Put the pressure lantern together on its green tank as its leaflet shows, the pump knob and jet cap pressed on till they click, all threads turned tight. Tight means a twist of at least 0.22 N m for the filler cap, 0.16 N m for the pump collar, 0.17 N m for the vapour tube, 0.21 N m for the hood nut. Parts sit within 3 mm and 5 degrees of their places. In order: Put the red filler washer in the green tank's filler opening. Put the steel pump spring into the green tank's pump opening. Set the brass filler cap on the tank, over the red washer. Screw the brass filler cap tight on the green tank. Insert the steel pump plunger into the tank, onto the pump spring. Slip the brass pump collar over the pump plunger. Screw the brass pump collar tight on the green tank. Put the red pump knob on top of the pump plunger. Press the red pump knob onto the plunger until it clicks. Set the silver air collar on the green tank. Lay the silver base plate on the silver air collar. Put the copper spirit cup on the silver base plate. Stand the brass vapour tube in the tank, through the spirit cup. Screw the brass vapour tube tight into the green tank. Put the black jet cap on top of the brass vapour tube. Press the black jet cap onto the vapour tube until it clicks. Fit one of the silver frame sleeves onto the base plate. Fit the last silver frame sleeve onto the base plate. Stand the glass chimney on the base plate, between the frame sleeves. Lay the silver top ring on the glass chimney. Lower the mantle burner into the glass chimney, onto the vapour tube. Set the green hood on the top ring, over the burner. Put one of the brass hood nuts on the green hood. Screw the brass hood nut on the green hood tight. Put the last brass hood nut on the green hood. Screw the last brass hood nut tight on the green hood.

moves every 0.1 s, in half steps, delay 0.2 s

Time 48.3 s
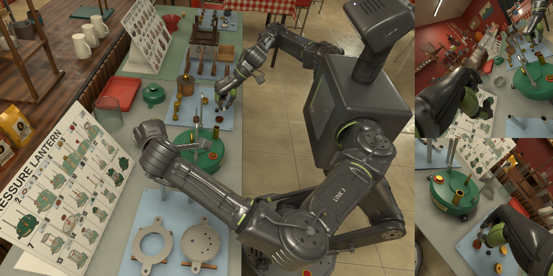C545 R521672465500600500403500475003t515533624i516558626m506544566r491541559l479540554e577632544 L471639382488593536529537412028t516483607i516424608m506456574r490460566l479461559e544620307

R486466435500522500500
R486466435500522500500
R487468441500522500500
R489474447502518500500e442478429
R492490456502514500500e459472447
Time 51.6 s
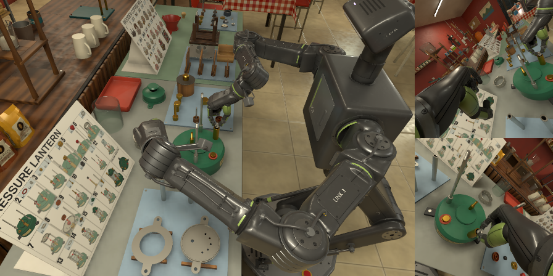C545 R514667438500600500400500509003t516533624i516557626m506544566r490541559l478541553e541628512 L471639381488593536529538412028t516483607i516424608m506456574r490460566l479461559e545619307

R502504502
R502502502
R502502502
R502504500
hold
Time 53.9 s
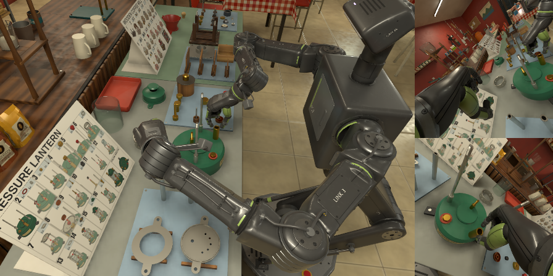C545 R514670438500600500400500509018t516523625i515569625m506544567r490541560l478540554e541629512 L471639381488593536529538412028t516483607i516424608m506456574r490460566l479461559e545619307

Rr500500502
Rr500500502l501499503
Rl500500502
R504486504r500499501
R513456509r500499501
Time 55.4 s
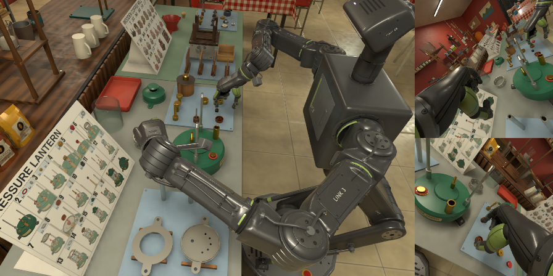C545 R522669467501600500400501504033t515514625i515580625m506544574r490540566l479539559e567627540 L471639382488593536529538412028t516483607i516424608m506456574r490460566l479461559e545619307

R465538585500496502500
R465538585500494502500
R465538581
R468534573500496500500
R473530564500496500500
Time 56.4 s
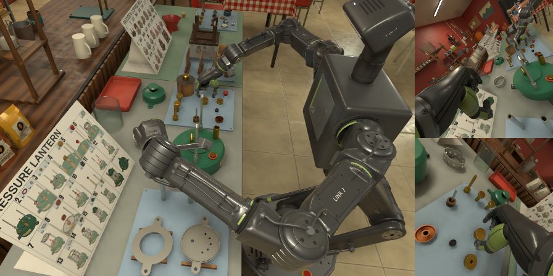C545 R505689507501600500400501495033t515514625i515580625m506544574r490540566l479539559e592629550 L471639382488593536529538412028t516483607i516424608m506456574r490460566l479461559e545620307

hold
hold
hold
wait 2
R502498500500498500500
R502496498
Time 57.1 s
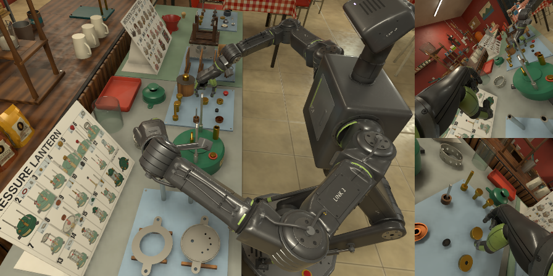C545 R503690510501600500400501495033t515514625i515580625m506544574r490540566l479539559e593629550 L471639382488593536529538412028t516483607i516424608m506456574r490460566l479461559e545620307

hold
hold
R500498498
hold
hold
R504506502
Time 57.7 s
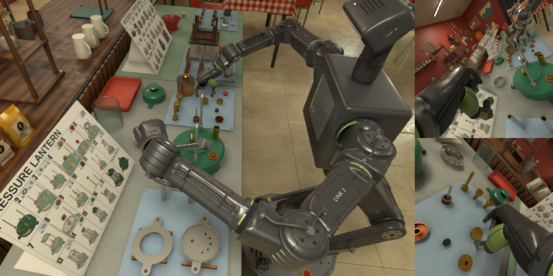C545 R503690510501600500400501494033t515514625i515580625m506544574r490540566l479539559e592629550 L471639382488593536529538412028t516483607i516424608m506456574r490460566l479461559e545620307

R504518504500502502500
R502524504
R502524500
R502520498
R502514500
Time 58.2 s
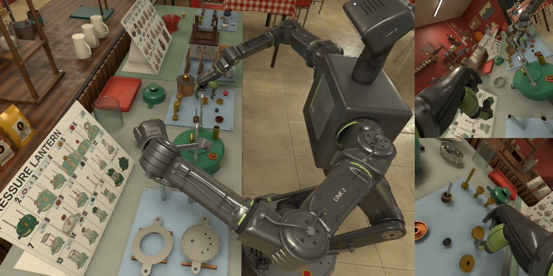C545 R504693510500600500400500495033t515514625i515580625m506544574r490540566l479539559e593630550 L471639382488593536529538412028t516483607i516424608m506456574r490460566l479461559e545620307

R502504500
R502500500
hold
hold
hold
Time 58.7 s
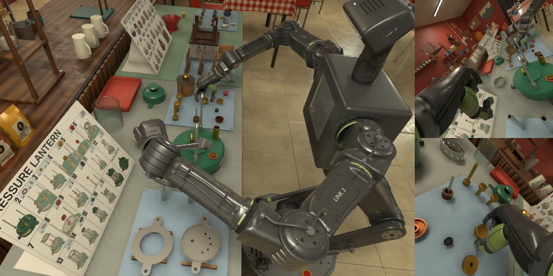C545 R504697510500600500400500495033t515514625i515580625m506544574r490540566l479539559e592631550 L471639382488593536529538412028t516483607i516424608m506456574r490460566l479461559e545620307

Rt500510500i500490500
Rt500512500i500488500
Rt500512500i500488500
Rt500501499i500498499
Rt501504498i501495498m500500499r500500498l500500499
Rt501509497i501491497m500500497r500500497l500500497
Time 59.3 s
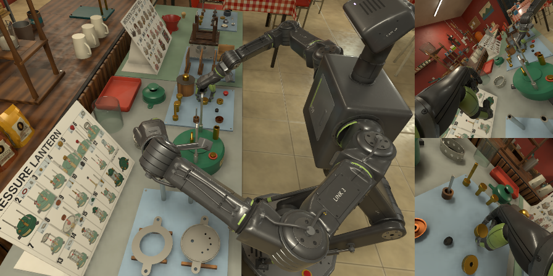C545 R504697510500600500400500495019t515523625i515570626m506544574r490540566l479539559e592631550 L471639382488593536529538412028t516483607i516424608m506456574r490460566l479461559e545620307

Rt501510498i501491498r500500497
R502496498t500510498i501490498m500500497r500500497l501500497
Rm500500497r500500497
Rm500500497r500500497l501501498
Rt501510498m500500497r500500497l500501498
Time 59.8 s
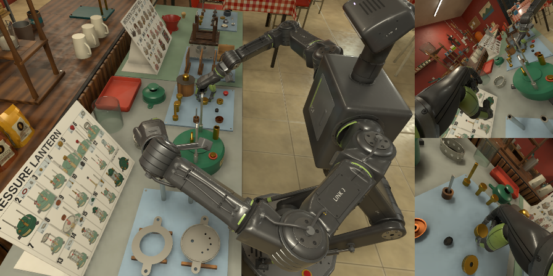C545 R504697510500600500400500495018t515523624i515569625m507544570r490540562l479539556e592631550 L471639382488593536529538412028t516483607i516424608m506456574r490460566l479461559e545620307

R502494500
R502488500m500500497r500501497l500500498
R502480500
R502474498m500500497l500501498e500484502
R502466498e500482502
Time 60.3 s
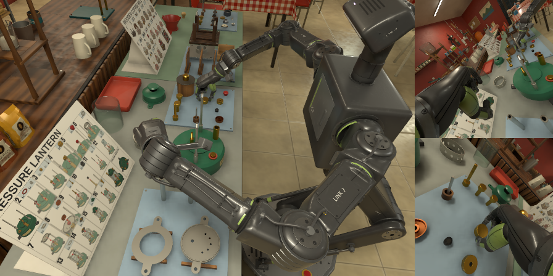C545 R504696510500600500400500495018t515523624i515569625m507544566r490540559l479540553e592631550 L471639382488593536529538412028t516483607i516424608m506456574r490460566l479461559e545620307

R502458500m500501498r500501499e504490502
R502450500
R502432498
R503420492500498500500r499501499
R508420481500496500500
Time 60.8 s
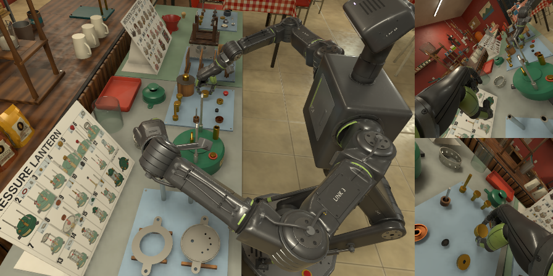C545 R504685510500600500400500495019t515523624i515569625m507545563r490542557l478541551e593628550 L471639382488593536529538412028t516483607i516424608m506456574r490460566l479461559e545620307

R511426467500494500500
R516438450502492500500
R521454434502490500500
R524468424500490500500
R525478420500490500500e463490491
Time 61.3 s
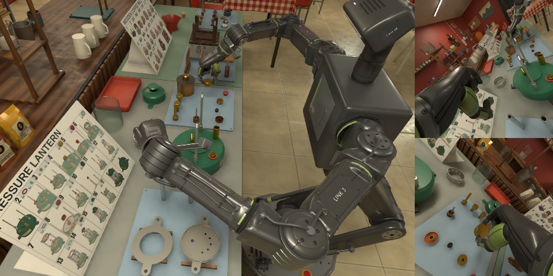C545 R506667503500600500400500491019t515523624i515569625m507545562r490542556l478541551e592624550 L471639382488593536529538412028t516483607i516424608m506456574r490460566l479461559e545619307

R525486418500488500500e459492487
R525492418498488500500
R525496418498488498500
R525496418500488498500
R525496418500486500500
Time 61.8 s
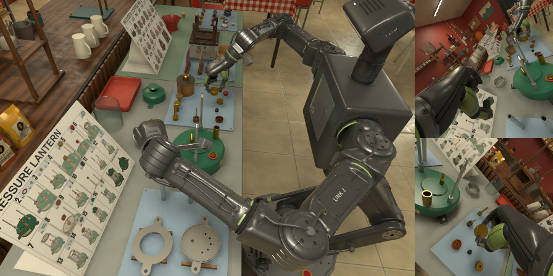C545 R512662479499600500402499479019t515523624i515569625m507545562r490542556l478541551e582623547 L471639382488593536529538412028t516483607i516424608m506456574r490460566l479461559e545620307

R527498417500486500500
R527498417500488500500
R525498418500488500500
R523498418500488500500e433496449
R521500416498488500500e435496441
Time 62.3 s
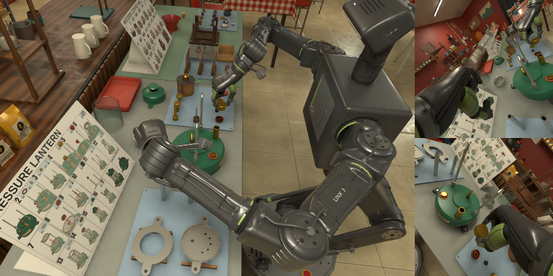C545 R519662456500600500405500467019t515523624i515569625m507545562r490542556l478541551e565624538 L471639382488593536529538412028t516483607i516424608m506456574r490460566l479461559e545620307

R517500416498488502500e436494437
R511500417500488502500e440500433
R503504419500488500500e444502428
R487510423498488500500
R474516432500490500500
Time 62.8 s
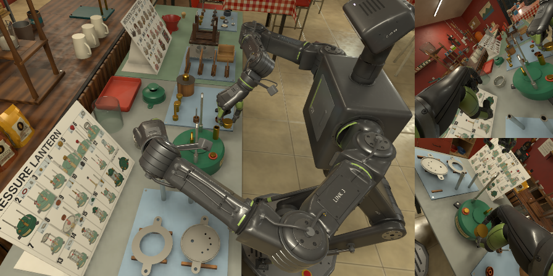C545 R523662435499600500409499458019t515523624i515569625m507545562r490542556l478541551e547623522 L471639381489593536529538412028t516483607i516424608m506456574r490460566l479461559e545620307

R463518443500492500500
R462526459498494500500t500510498
R466530475
R479532488498498502500
R490530495
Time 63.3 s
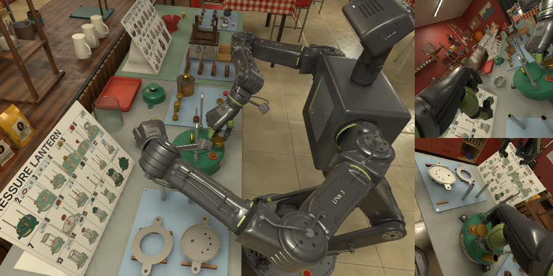C545 R514669416500600500413500450019t515523624i515569625m507545562r490542556l478541551e538626506 L471639381488593536529538412028t516483607i516424608m506456574r490460566l479461559e544620307

R498522500
R502516502
hold
R502500502
hold
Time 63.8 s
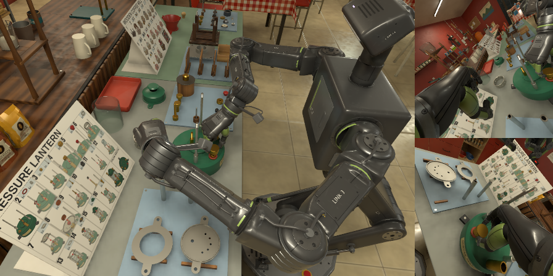C545 R512676415499600500414499449019t515523624i515569625m507545562r490542556l478541551e537631504 L471639381488593536529538412028t516483607i516424608m506456574r490460566l479461559e545620307

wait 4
R502498504
hold
hold
R502496502
hold
hold
R500498500
R500498498
R500498498500500502500
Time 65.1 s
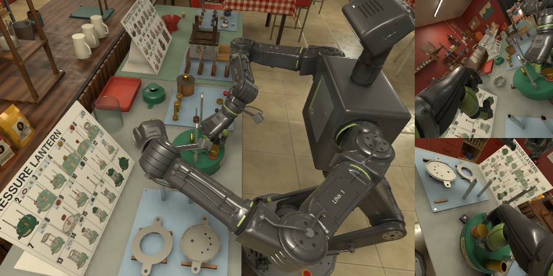C545 R512676415499600500414499449019t515523624i515569625m507545562r490542556l478541551e538632505 L471639381488593536529538412028t516483607i516424608m506456574r490460566l479461559e544620307

R502500500
R502502500
R502502502
R502502502
R502502502
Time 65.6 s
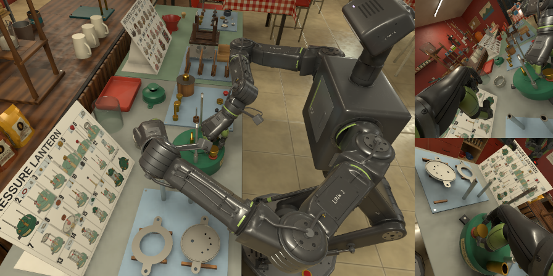C545 R511677414498600500414498449019t515523624i515569625m507545562r490542556l478541551e537632504 L471639381488593536529538412028t516483607i516424608m506456574r490460566l479461559e544620307

R502502502
R502502502
R502504502
hold
R502500502
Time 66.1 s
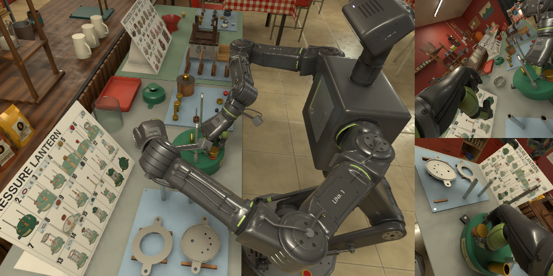C545 R511678414498600500414498449019t515523624i515569625m507545562r490542556l478541551e537633504 L471639381488593536529538412028t516483607i516424608m506456574r490460566l479461559e544620307

R502502502
hold
R502496502
hold
hold
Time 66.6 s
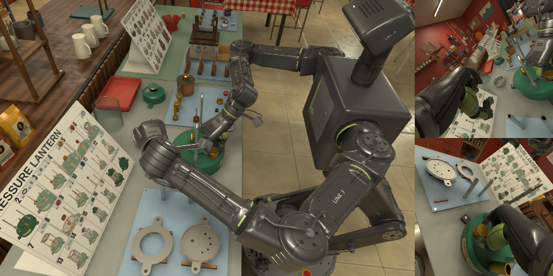C545 R511679414498600500414498449019t515524624i515569625m507545562r490542556l478541551e538634504 L471639381488593536529538412028t516483607i516424608m506456574r490460566l479461559e544620307

R502498502
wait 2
Rt501511498i502489498m500500501
Rt500500499i500500499m500500502r500499501l500500501
Rt500495500i500505500r500499502l500499502
Rt495496500i505504500m500500502r500499503
Rt488500500i512500500m500500502l501499502
Rt482506500i516494500m500499502r500500502l501500502
Rt484509500i514492500m500500502
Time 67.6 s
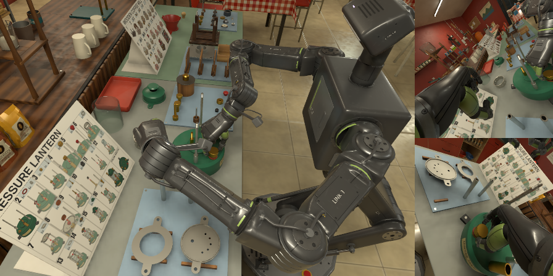C545 R511679414498600500414498449023t515521624i515572625m507545564r490541558l478541553e537633504 L471639381488593536529538412028t516483607i516424608m506456574r490460566l479461559e544620307

Rt493510500i507491500m500500502r500500501
Rt503511500i498490499r500500501l500500501
Rt510513499i493487497
Rt512508500i493490497m500500501r500500501
hold
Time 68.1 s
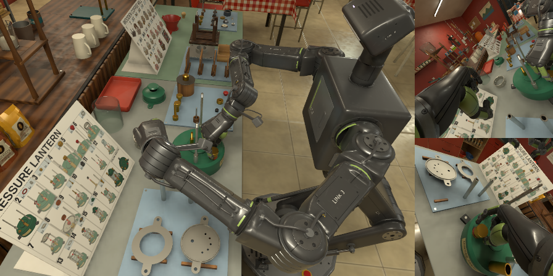C545 R511679414498600500414498449008t496531624i534562625m507545568r490541561l478540555e537633504 L471639381488593536529538412028t516483607i516424608m506456574r490460566l479461559e544620307

R502498502t511507500i493492497l501500501
Rt512507499i492492497
Rt513507498i491492496
Rt514508497i491492496
Rt514510497i492490496
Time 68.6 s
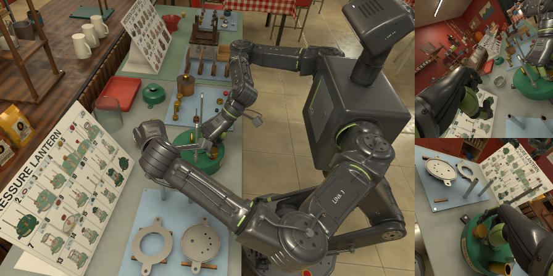C545 R511679414498600500414498449010t500529624i529564625m506545569r490541562l479540556e537633504 L471639381488593536529538412028t516483607i516424608m506456574r490460566l479461559e544620307

Rt513511497i493489496
Rt511512497i495488497
Rt505500500i496500500m500500501
Rt502497500i498503500
Rt501495500i500504500r500500501
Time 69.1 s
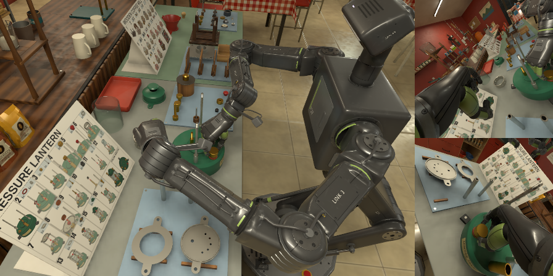C545 R511679414498600500414498449018t513524624i517569625m506545569r490541562l479540556e538634504 L471639381488593536529538412028t516483607i516424608m506456574r490460566l479461559e545620307

Rt498497500i502503500
Rt491499500i509500500
Rt484504500i515496500
Rt483509500i516492500
Rt489510500i509491500
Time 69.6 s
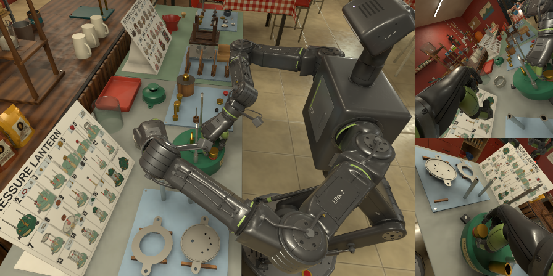C545 R511679414498600500414498449025t511519624i519573625m507545570r490541562l479540556e538633504 L471639381488593536529538412028t516483607i516424608m506456574r490460566l479461559e545620307

Rt499511500i501490499
Rt508512499i495488497
Rt511512499i493488497
Rt511507499i494491497
Ri493492497
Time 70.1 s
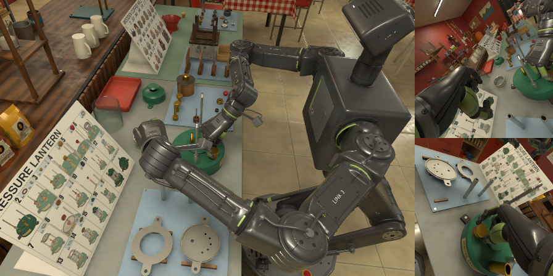C545 R511679414498600500414498449007t497532624i533561625m507545570r490541562l479540556e538633504 L471639381488593536529538412028t516483607i516424608m506456574r490460566l479461559e544620307

Rt512506499i493492497
Rt513507499i492492497
Rt514508498i492492496
Rt514509497i491491496
Rt513511497i492490496
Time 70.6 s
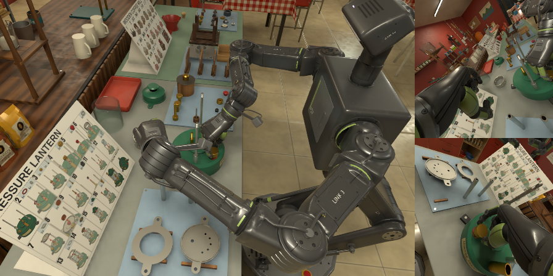C545 R511679414498600500414498449010t500529624i529563625m507545570r490541562l479540556e538634504 L471639381488593536529538412028t516483607i516424608m506456574r490460566l479461559e545620307

Rt512512497i493489497
Rt510513497
Rt504499500i497501500
Rt502496500i500504500
Rt500495500i501504500
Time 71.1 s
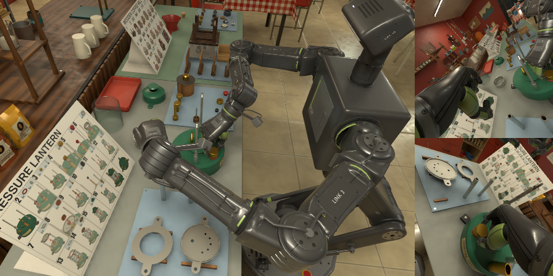C545 R511679414498600500414498449018t512524624i516569625m507545570r490541562l479540556e538634504 L471639381488593536529538412028t516483607i516424608m506456574r490460566l479461559e545620307

Rt494498500i506502500
Rt487502500i513498500
Rt483507500i517493500
Rt486509500i513492500
Rt495510499i505491499
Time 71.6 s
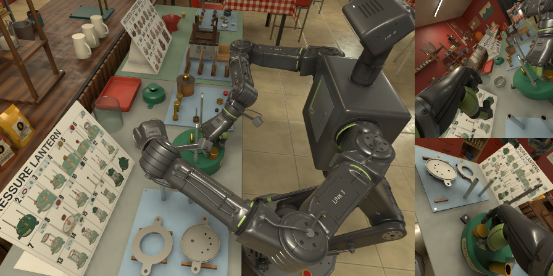C545 R511679414498600500414498449024t508520624i522573625m507545570r490541562l479540556e537633504 L471639381488593536529538412028t516483607i516424608m506456574r490460566l479461559e545620307

Rt505512499i497489498
Rt510513499i493487497
Rt511507500i493491498
hold
Rt511506500i493492497
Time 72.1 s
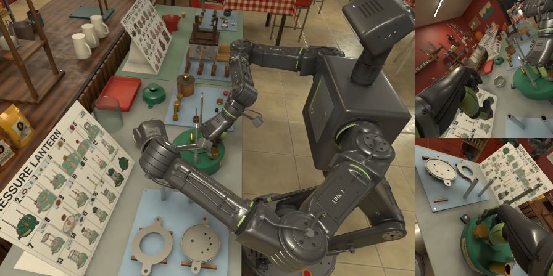C545 R511679414498600500414498449006t497532624i533561625m507545570r490541562l479540556e538634504 L471639381488593536529538412028t516483607i516424608m506456574r490460566l479461559e544620307

Rt512507498i493492496
Rt513507498i492492496
Rt514508497i492492496
Rt514510497i492491496
Rt513511497i493490497
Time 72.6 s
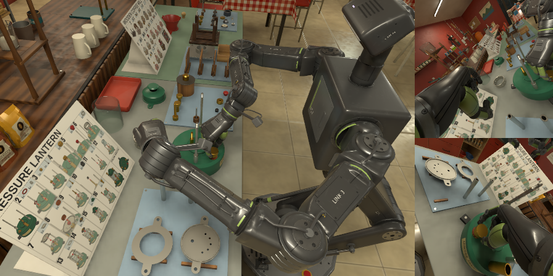C545 R511679414498600500414498449012t502528624i527565625m507545570r490541562l479540556e538634504 L471639381488593536529538412028t516483607i516424608m506456574r490460566l479461559e544620307

Rt511512497i494489497
Rt505499500i495501500
Rt502497500i498503500
Rt501495500i500504500
Rt497497500i504503500
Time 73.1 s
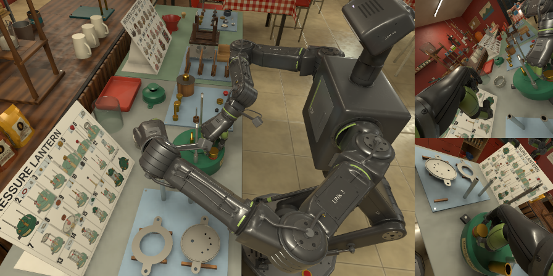C545 R511679414498600500414498449019t514523624i515569625m507545570r490541562l479540556e538634504 L471639381488593536529538412028t516483607i516424608m506456574r490460566l479461559e545620307

Rt489500500i510500500
Rt483505500i515495500
Rt483509500i515492500
Rt491510500i508491500
Rt501511500i500490499
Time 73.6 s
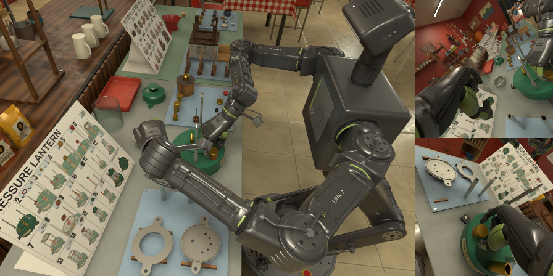C545 R511679414498600500414498449022t504521624i526571625m507545570r490541562l479540556e538633504 L471639381488593536529538412028t516483607i516424608m506456574r490460566l479461559e544620307

Rt509513499i494488497
Rt510512499i493488497
Rt511507499i494491497
R502498502t511506499i493492497
Rt512506499i492492497
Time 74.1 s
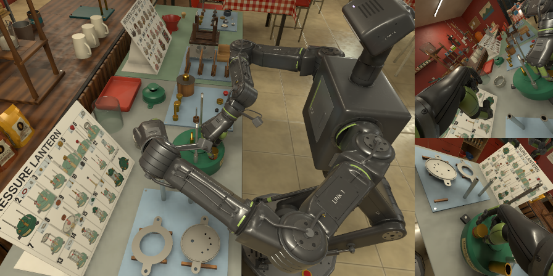C545 R511679414498600500414498449006t497532624i532561625m507545570r490541562l479540556e538634504 L471639381488593536529538412028t516483607i516424608m506456574r490460566l479461559e544620307

Rt513507498i492492496
Rt513508498i492492496
Rt514509497i492491496
Rt513510497i492490497
Rt511512497i494489497
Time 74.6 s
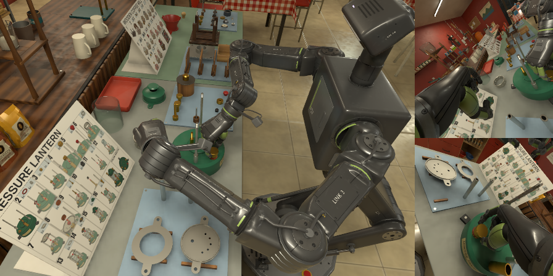C545 R511679414498600500414498449014t504527624i526566625m507545570r490541562l479540556e538634504 L471639381488593536529538412028t516483607i516424608m506456574r490460566l479461559e545620307

Rt509513497
Rt503498500i498502500
Rt501495500i499505500
Rt499495500i501505500
Rt492498500i507502500
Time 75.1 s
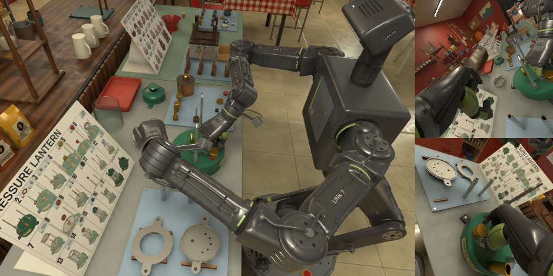C545 R511679414498600500414498449018t514524624i516569625m507545570r490541562l479540556e538634504 L471639381488593536529538412028t516483607i516424608m506456574r490460566l479461559e545620307

Rt485503500i514497500
Rt483508500i517492500
Rt488510500i512491500
Rt497510500i503490499
Rt506512499i495489498
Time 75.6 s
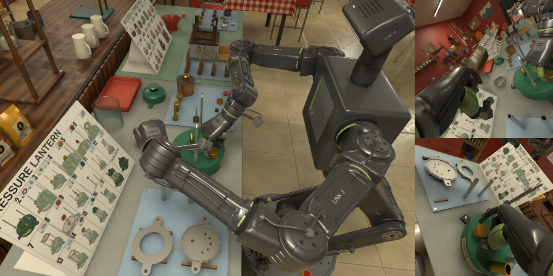C545 R511679414498600500414498449020t500522624i530570625m507545570r490541562l479540556e538634504 L471639381488593536529538412028t516483607i516424608m506456574r490460566l479461559e544620307

Rt510513499i492487497
Rt511507500i493491498
Rt511506500i494491497
Rt512506499i493492496
Rt512507498i492492496
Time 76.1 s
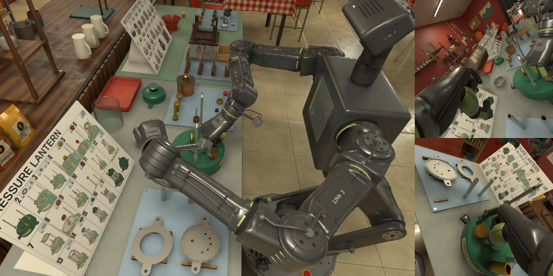C545 R511679414498600500414498449007t498532624i532562625m507545570r490541562l479540556e538634504 L471639381488593536529538412028t516483607i516424608m506456574r490460566l479461559e544620307

Rt513508497i492492496
Rt513509497i492491496
Rt512510497i492490496
Rt511511497i493489497
Rt510512497
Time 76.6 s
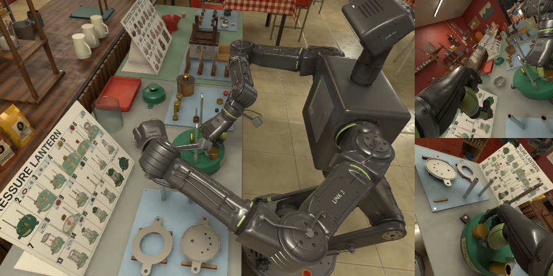C545 R511679414498600500414498449015t506526624i524567625m507545570r490541562l479540556e538634504 L471639381488593536529538412028t516483607i516424608m506456574r490460566l479461559e545620307

Rt504499500i497501500
Rt502496500i499504500
Rt501495500i500505500
Rt495497500i504503500
Rt488501500i512499500
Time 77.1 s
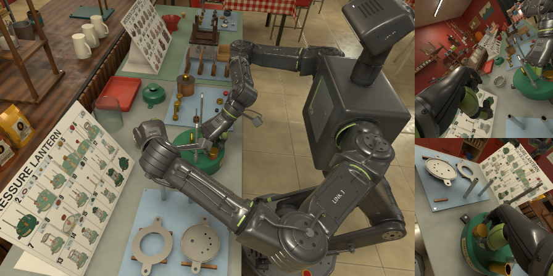C545 R511679414498600500414498449021t515522624i515571625m507545570r490541562l479540556e538634504 L471639381488593536529538412028t516483607i516424608m506456574r490460566l479461559e545620307

Rt482506500i516493500
Rt484509500i514491500
Rt493510500i506491500
Rt503512499i498490498
Rt509513499i493488497
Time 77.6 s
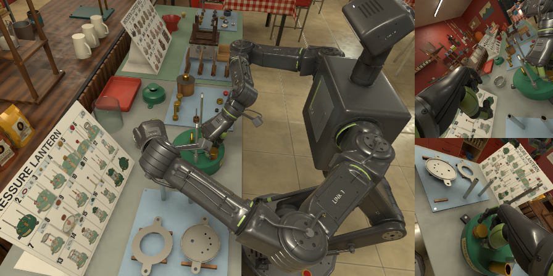C545 R511679414498600500414498449017t497524624i532567625m507545570r490541562l479540556e538634504 L471639381488593536529538412028t516483607i516424608m506456574r490460566l479461559e544620307

Rt511508500
R502498502t511506500i494491497
Rt512506500i493491497
Rt512507499i492491497
Rt513507498i492491496
